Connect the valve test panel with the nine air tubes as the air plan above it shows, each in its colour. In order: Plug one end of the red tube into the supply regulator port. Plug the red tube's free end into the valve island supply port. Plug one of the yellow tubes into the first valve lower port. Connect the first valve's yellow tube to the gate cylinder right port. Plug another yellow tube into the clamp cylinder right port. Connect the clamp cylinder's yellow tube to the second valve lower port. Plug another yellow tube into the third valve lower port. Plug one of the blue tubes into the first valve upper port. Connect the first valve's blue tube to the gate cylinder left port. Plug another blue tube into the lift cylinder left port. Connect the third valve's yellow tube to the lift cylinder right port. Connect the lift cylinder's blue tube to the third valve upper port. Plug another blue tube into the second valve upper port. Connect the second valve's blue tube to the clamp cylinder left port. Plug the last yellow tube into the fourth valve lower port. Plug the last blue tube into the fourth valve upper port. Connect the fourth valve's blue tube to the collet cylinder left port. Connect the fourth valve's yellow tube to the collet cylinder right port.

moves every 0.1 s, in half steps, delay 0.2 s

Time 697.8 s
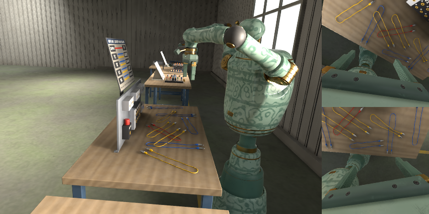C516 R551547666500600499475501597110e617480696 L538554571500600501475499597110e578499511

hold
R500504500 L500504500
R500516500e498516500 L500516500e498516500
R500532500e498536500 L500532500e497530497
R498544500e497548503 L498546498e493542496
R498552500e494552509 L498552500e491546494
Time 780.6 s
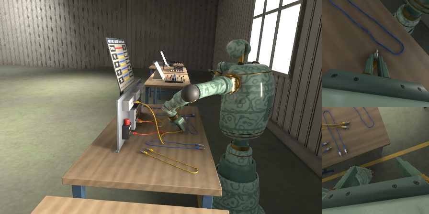C516 R608603749460591509521500598110e702550754 L540650613547581534558500419013e538569536

L483458486500494498500
L486458491500486498500
L488460497500476500500
L492462500500468500500
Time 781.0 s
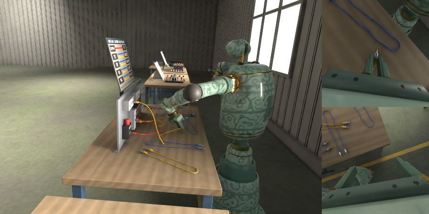C516 R608603749460591509521500598110e702550754 L537645611547581534559500419013e541567533

L497464503500466500500
L497464505502464500500
L493468505502464500500
L490474506500464500500
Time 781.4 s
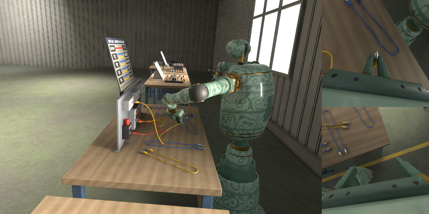C516 R608603749460591509521500598110e702550754 L535635610538581544576500435013e547566526

L483482513500462498500
L476490517500462500500
L471496520500464500500
L469498520500464500500
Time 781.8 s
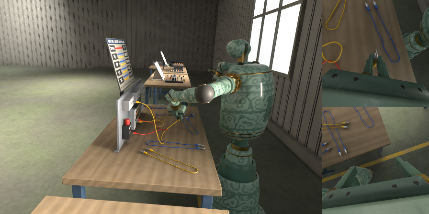C516 R608603749460591509521500598110e702550754 L532629612524581554591500459013e553566522

L469498522500464500500
L469498522502464502500
L467498519502462502500
L467498519500462500500
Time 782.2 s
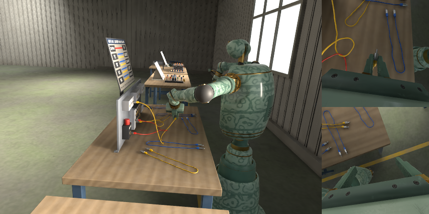C516 R608603749460591509521500598110e702550754 L526629616511581557599499483013e552566522

L468500517500464500500
L466502513500464500500
L463502508500462502500
L462502504500462502500
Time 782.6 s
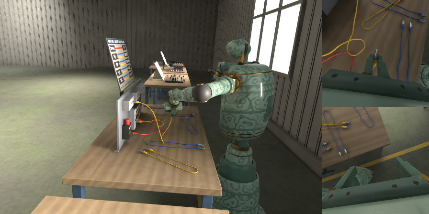C516 R608603749460591509521500598110e702550754 L518629621492581558599500515013e550566524

L461502500500462500500
L461502500500462500500
L462502498500462500500
L462502498500464500500e480496518
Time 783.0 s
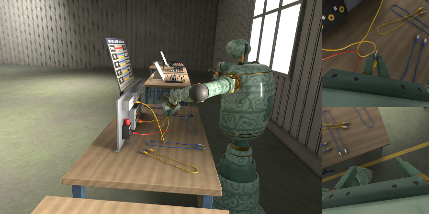C516 R608603749460591509521500598110e702550754 L511629622477581554592500538013e546566527

L462502498500464500500e477490522
L462502498500462502500e476496527
L464504498500462500500
L464504498500462500500
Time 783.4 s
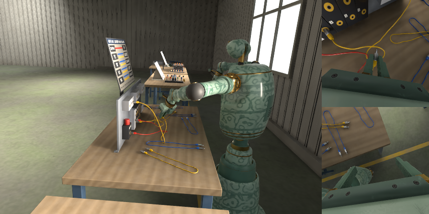C516 R608603749460591509521500598110e702550754 L501630622462581545576500565013e542565531

L464502496500462500500
L464502496500464500500
L464502498500464502500
L466502499500462500500
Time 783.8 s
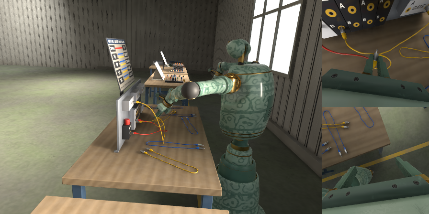C516 R608603749460591509521500598110e702550754 L492631622450581532554500584013e537565537

L466502497498462500500
L466504497498464500500
L466506497500468502500
L464508498500474502500
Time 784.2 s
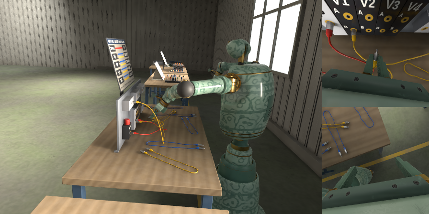C516 R608603749460591509521500598110e702550754 L485632621444581518531500595013e531566545

L469508499500484500500
L480508500500492500500
L488504499
hold
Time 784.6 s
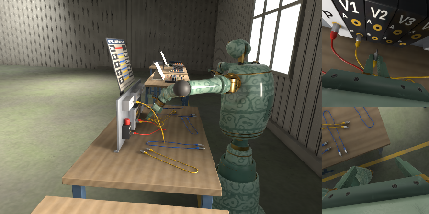C516 R608603749460591509521500598110e702550754 L477634621441581504508501600013e528566552

L500500500
hold
hold
L493498494500498498500
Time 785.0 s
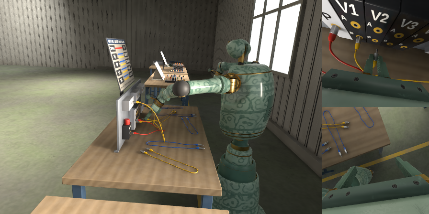C516 R608603749460591509521500598110e702550754 L475634621441581504507501600013e527567553

L484498490501498496500
L478498489501498496500e500492500
L475498491501498496500e496492507
L476498497
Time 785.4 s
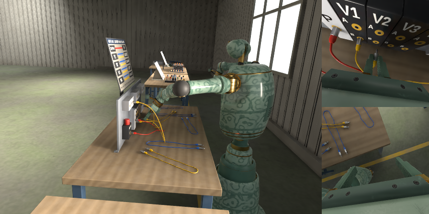C516 R608603749460591509521500598110e702550754 L473634620442581503506500600013e527566553

L480500500
L482500500
L482500500
L479500502500500502500
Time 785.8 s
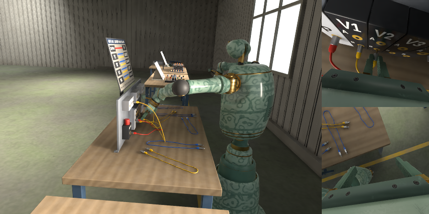C516 R608603749460591509521500598110e702550754 L468634619444583503505500600013e527565554

L479500502
L480500500
L482498500
L494498499
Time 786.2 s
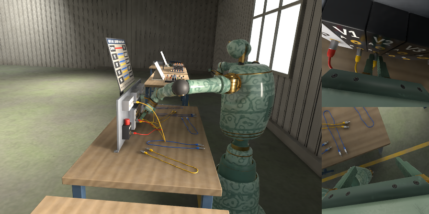C516 R609603749460591509521500598110e702550754 L466634619444583503506500600013e526566556

L502498498
hold
hold
L502498500500500500500
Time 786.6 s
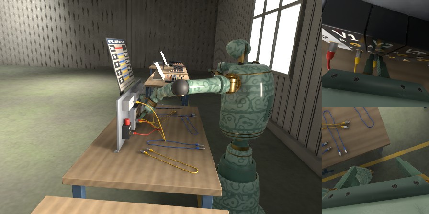C516 R608603749460591509521500598110e702550754 L465634619444583503506500600013e526566555

hold
L502498500500500500512
hold
hold
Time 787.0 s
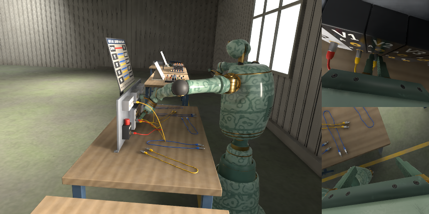C516 R608603749460591509521500598110e702550754 L465634619444582503506500600013e526566555

hold
L502498498
L507492497
L515484497
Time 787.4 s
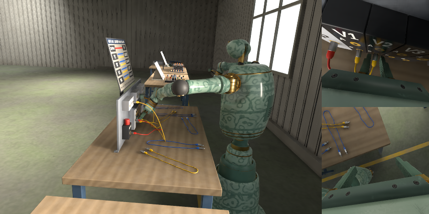C516 R608603749460591509521500598110e702550754 L465634619444582503506500600025e526566555

L527470498
L535456499500502500500
L532442503500510500500
L525434507500518500500
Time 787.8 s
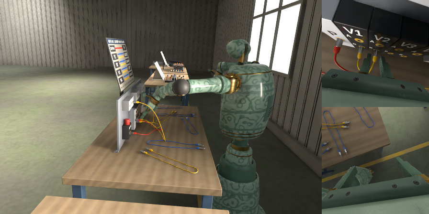C516 R608603749460591509521500598110e702550754 L470629619443582503506500600025e527565553

L523438526500528500500
L526452549500534500500
L533472573500536500500e489484522
L542490589500538500500e481488541
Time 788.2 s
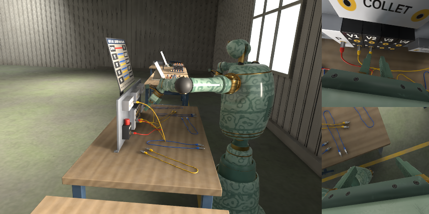C516 R608603749460591509521500598110e702550754 L475618621444582511519500598025e530561548

L546498598500540500500e480494547
L547500596500538500503e479498551
L547498596502538500500e480500553
L547500596502538500500e482502555
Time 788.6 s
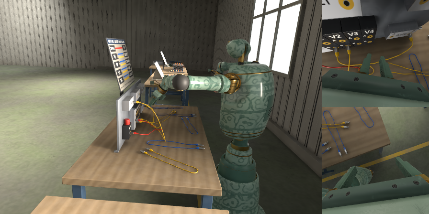C516 R608603749460591509521500598110e702550754 L485614643450582528550501587025e526559555

L548498599502538500500e484498564
L549500597500538500500
L549500597502538500500
L547502594502538500500
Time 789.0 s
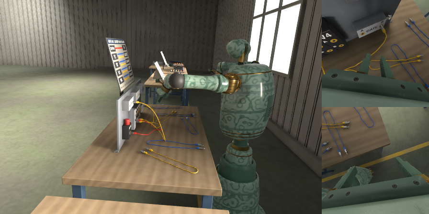C516 R608603749460591509521500598110e702550754 L495614664460582541572501569028e522558568

L547500594502538500500
L549498595502538500500
L549498595502538500500
L549500595502538500500
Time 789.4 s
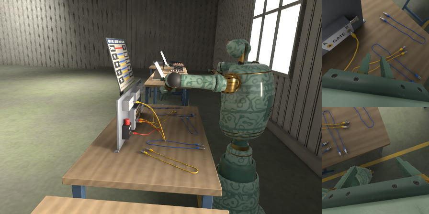C516 R608603749460591509521500598110e702549754 L505614686474582551589501545028e520560584

L547500592502538500500e510510578
L546504588502538500500e514514577
L542518579502536500500e518528569
L535536567502536498500e521540562
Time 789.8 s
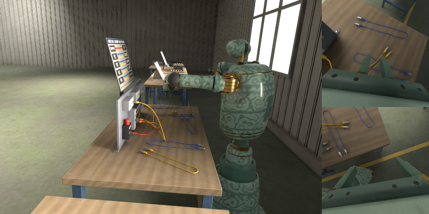C516 R608603749460591509521500598110e702550754 L516615707490581557598500517028e521562601

L528558551502534498500
L522570540502532500500
L519574533502532500500
L518572529502530500500
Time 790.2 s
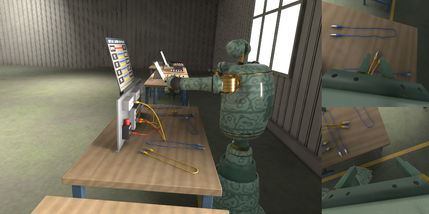C516 R608603749460591509521500598110e702550754 L524624720506581558600499490028e526570615

L512554521502520500500
L508534512502512500500
L503518505
hold
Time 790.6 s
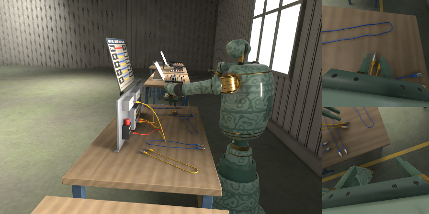C516 R608603750460591509521500598110e702550754 L527637726517580557596499472028e533582624

hold
hold
L502508509498500502494
L506516520498500502486
L508524530
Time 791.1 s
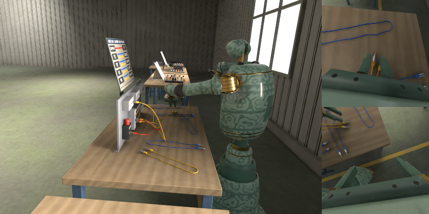C516 R608603749460591509521500598110e702550754 L528639727518580557595500470028e534584626

L507530534
L507532524498498502500
L504530511
L500524502
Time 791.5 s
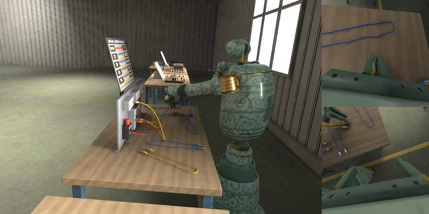C516 R608603750460591509521500598110e702550754 L529644733518581556595500470014e541586634

L500516500502500500500
L500508500
hold
hold
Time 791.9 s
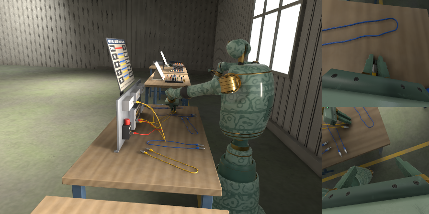C516 R608603749460591509521500598110e702550754 L529650734517581555595500470014e545589638

hold
L500504500500500500486
hold
hold
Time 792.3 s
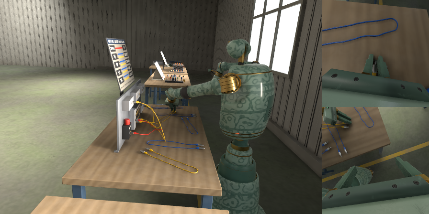C516 R608603749460591509521500598110e702550754 L529650734517581556595500470014e545589638

hold
hold
L500500502
L496496507
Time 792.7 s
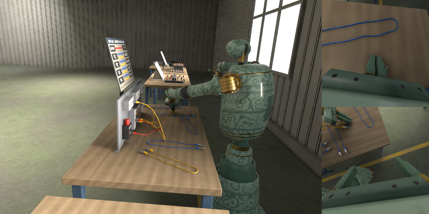C516 R608603749460591509521500598110e702550754 L529650734517581556595500470005e545589638

L486494519
L486494517e574472572
L498498508e553480546
hold
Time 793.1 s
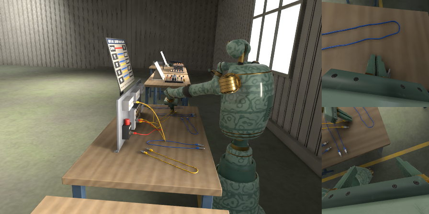C516 R608603749460591509521500598110e702550754 L527649737518581556595499470005e551587643

hold
hold
hold
hold
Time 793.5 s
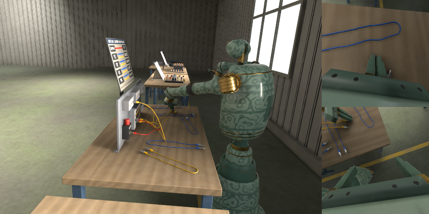C516 R608603749460591509521500598110e702550754 L527649737518581556595500470005e557585649

L500502498e495504495
L501504496500500500522e488506489
Le490506492
L502500498
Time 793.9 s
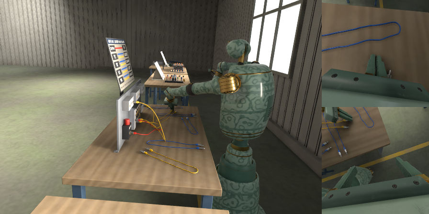C516 R608603749460591509521500598110e702550754 L527650737517581556595500470005e557585649

hold
hold
hold
L493492492
L492486480
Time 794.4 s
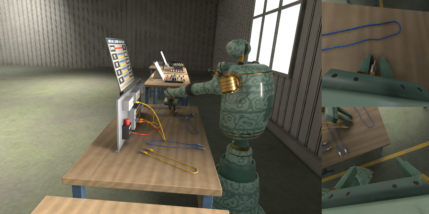C516 R608603750460591509521500598110e702550754 L528650737518581556595500470027e555586647

L493482468
L494484462
L498500473
L501516488
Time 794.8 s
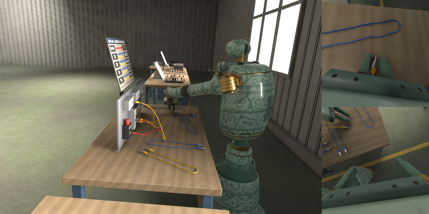C516 R608603749460591508521500598110e702550754 L526647733517581555595500470027e545588638

L501520496
L500514500
L500508500
hold
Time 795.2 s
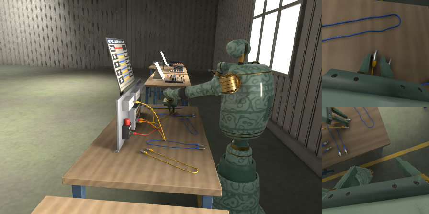C516 R608603750460591509521500598110e702550754 L525650730517581555595500470027e541590633

hold
L500506498500498500473
hold
hold
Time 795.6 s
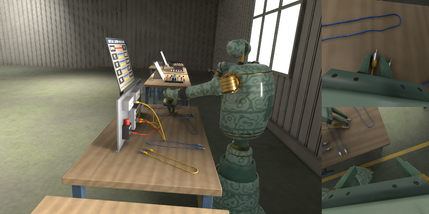C516 R608603749460591509521500598110e702550754 L525650730518581556595500470027e542590633

hold
hold
L500498500
L500486500e490484498
L497462495500498500500
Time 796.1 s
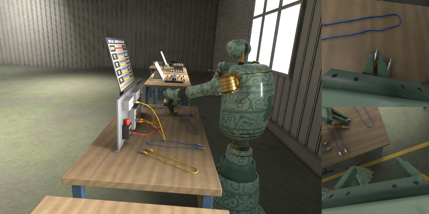C516 R608603749460591509521500598110e702550754 L526650729517581556596500471013e541590632

L494442489500492500500
L488428479500482500500
L484420470500474500500
L481414463498468500500
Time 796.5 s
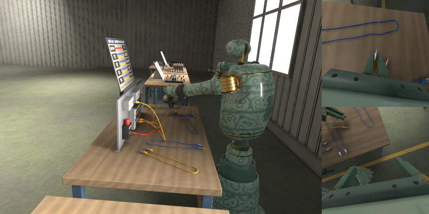C516 R608603749460591509521500598110e702550754 L524641728514581557597500476013e537585629

L478412458498464498500
L476420452500464498500
L473434445500464500500e475436445
L468456432498462500500
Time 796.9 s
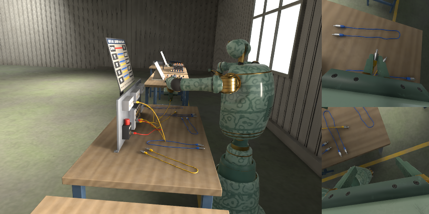C516 R608603750460591508521500598110e702550754 L520622720499581559600500501013e527572617

L464476421498462500500
L462490412500464500500
L461496406500464500500
L459498405498462500500
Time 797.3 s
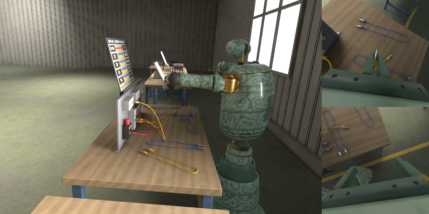C516 R608603750460591508521500598110e702550754 L513614704483581556596500529013e522561603

L459500405498462500500
L459500405498462500500e500486433
L458500403498462500500e504484433
L460500401498462500500
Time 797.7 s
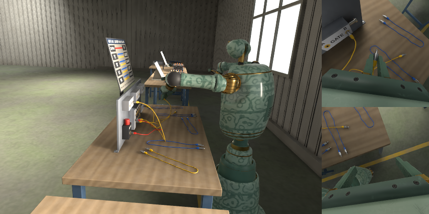C516 R608603749460591508521500598110e702550754 L504613683468581549584500555013e520559586

L460500403500462500500
L460500403500462502500
L460500403498462502500
L460500401498462500500
